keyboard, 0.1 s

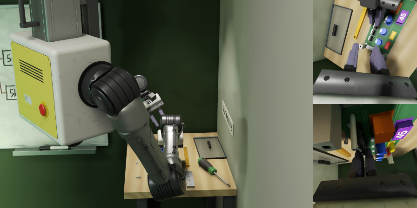R 37 839 1775, -1 83 55, -100 0 -2, 7. L 1 757 1863, 50 79 -36, -86 45 -23, 27. Base. Camera 884, -1 34 94, 100 2 0

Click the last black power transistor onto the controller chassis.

R> r1 x7
